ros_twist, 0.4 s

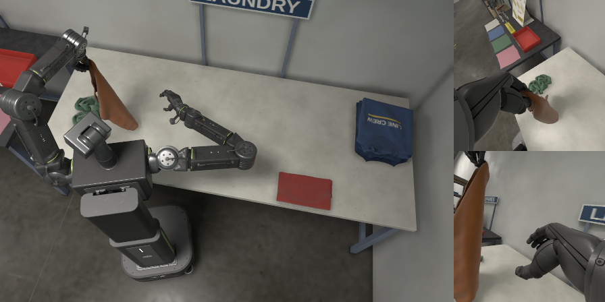R 423 -201 1110, 41 61 -67, 82 8 57, 49, tips 12 8 104, 18 70 105, 3 70 105, -10 71 102, -23 73 92. L 501 73 1331, 13 -40 -91, -33 -88 34, 0, tips 10 -48 98, 18 -44 104, 3 -44 104, -11 -41 102, -24 -42 92. Base. Camera -549 -325 2467, 44 -9 -89, -15 -99 2

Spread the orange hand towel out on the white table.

right_twist: {linear: {x: 0.001, y: 0.006, z: -0.002}, angular: {x: 0.09, y: 0.08, z: 0.00}}
right_gripper: {position: 0.050}
right_thumb: {thumb_x: 0.000, thumb_y: 0.000, thumb_z: 0.000}
right_index: {index_x: 0.000, index_y: 0.000, index_z: 0.000}
right_middle: {middle_x: 0.000, middle_y: 0.000, middle_z: 0.000}
right_ring: {ring_x: 0.000, ring_y: 0.000, ring_z: 0.000}
right_little: {little_x: 0.000, little_y: 0.000, little_z: 0.000}
left_twist: {linear: {x: 0.001, y: -0.002, z: 0.001}, angular: {x: 0.06, y: -0.02, z: -0.29}}
left_gripper: {position: 0.000}
left_thumb: {thumb_x: 0.000, thumb_y: 0.000, thumb_z: 0.000}
left_index: {index_x: 0.000, index_y: 0.000, index_z: 0.000}
left_middle: {middle_x: 0.000, middle_y: 0.000, middle_z: 0.000}
left_ring: {ring_x: 0.000, ring_y: 0.000, ring_z: 0.000}
left_little: {little_x: 0.000, little_y: 0.000, little_z: 0.000}
cmd_vel: {linear: {x: 0.000, y: 0.000}, angular: {z: 0.000}}
